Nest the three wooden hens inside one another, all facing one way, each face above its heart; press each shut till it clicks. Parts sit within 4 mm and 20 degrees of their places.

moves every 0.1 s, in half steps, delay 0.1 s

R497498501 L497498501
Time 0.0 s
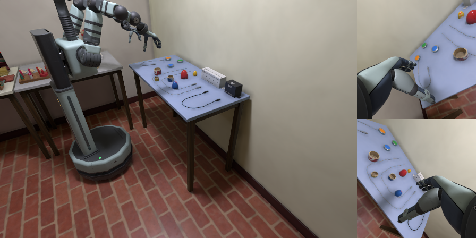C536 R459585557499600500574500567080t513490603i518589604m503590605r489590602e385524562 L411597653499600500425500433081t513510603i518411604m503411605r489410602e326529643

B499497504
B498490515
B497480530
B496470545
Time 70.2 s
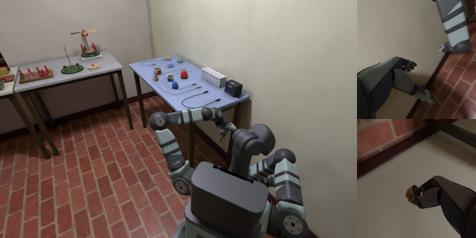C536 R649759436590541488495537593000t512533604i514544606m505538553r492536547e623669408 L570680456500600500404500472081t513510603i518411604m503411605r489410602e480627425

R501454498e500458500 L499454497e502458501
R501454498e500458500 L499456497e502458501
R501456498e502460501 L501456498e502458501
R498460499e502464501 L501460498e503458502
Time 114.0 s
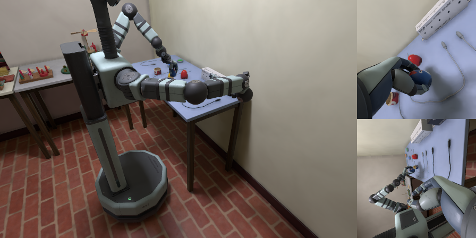C536 R543598481424450541493570571006t513526604i513552606m506537562r492534555e519585414 L488636584500600500438500422039t513487605i518436605m503435605r490441602e428535569

L478488555501534498500
L478496555500532500500
L478500555500532500500
L481510547502530501500
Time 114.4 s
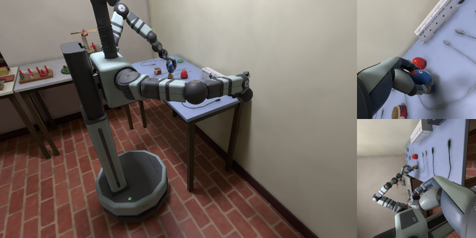C536 R543598481424450541493570571006t513526604i513552606m506537562r492534555e519585414 L484634595500600500421500438039t513487605i518436605m503435605r490441602e413537581

L485514538502526501500
L490512522500516500500
hold
hold
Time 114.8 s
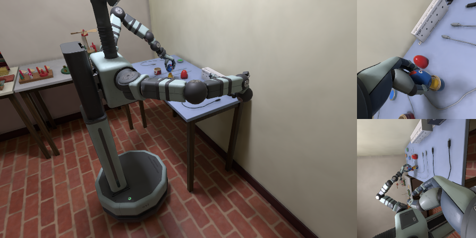C536 R543598482424450542493570571006t513526604i513552606m506537562r492534555e519585414 L481636603500600500411500453039t513487605i518436605m503435605r490441602e405542588

hold
hold
hold
L498514499499502502500
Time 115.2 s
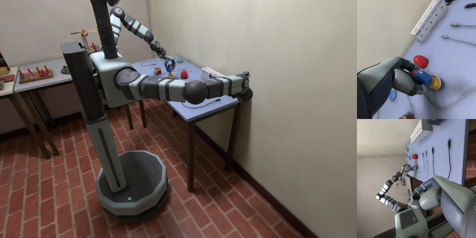C536 R543598481424450541493570571006t513526604i513552606m506537562r492534555e519585414 L481636603500600500411500454039t513487605i518436605m503435605r490441602e405542588

L499528497493504503500
L501532503487502506500
L502526508477500509500
L504520512474500511500
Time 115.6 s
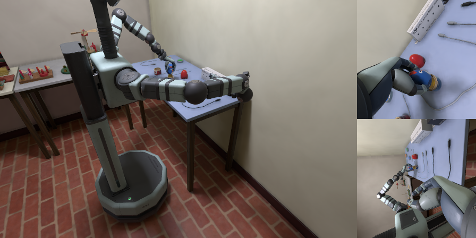C536 R543598481424450541493570571006t513526604i513552606m506537562r492534555e519585414 L482641603497600495411495455039t513487605i518436605m503435605r490441602e407545590

L504516512475500510500
L502512508484500506500
L499510504
L497506501
